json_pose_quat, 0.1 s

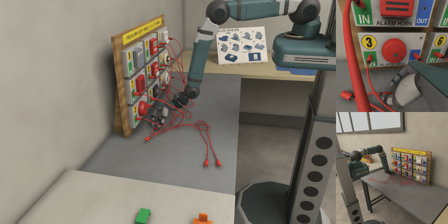R 633 242 824, 20 59 -78, 93 -36 -3, 12, tips 15 28 124, 15 65 125, 6 44 74. Base. Camera 155 1236 1442, 34 -83 -45, -93 -36 -4
{"arm": {"position": [0.633, 0.242, 0.824], "rotation": [0.198, -0.780, -0.531, -0.264], "gripper": 0.012, "thumb": [0.015, 0.028, 0.124], "index": [0.015, 0.065, 0.125], "middle": [0.006, 0.044, 0.074]}, "base": [0.000, 0.000, 0.000]}

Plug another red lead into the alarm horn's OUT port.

{"arm": {"position": [0.631, 0.243, 0.817], "rotation": [0.197, -0.781, -0.531, -0.265], "thumb": [0.015, 0.028, 0.125], "index": [0.016, 0.066, 0.126]}}
